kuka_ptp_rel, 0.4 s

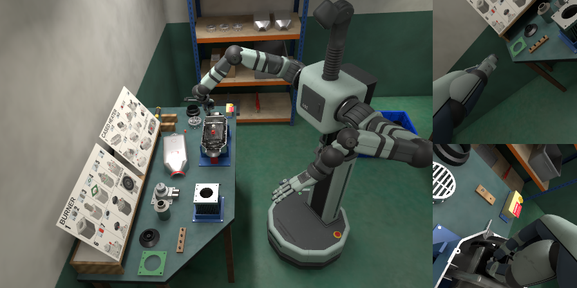R joints 119 25 -9 79 40 -46 82, 421 -493 961, 4 20 -98, -73 -66 -17, 0, tips 13 29 104, 13 48 105, 5 37 59, -8 34 53. L joints 152 74 49 118 68 -6 -60, 453 328 1154, -1 0 -100, -97 26 1, 25, tips 46 -87 63, 22 -121 81, 4 -129 85, -15 -122 82. Torso joints 822. Base. Camera 959 849 2060, -29 -67 -68, -89 45 -7

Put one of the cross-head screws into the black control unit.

R: PTP_REL {A1 -0.33, A2 -0.06, A3 0.21, A4 -0.18, A5 -0.04, A6 0.02, A7 0.19}
R: GRIP(0.0)
L: GRIP(25.4)
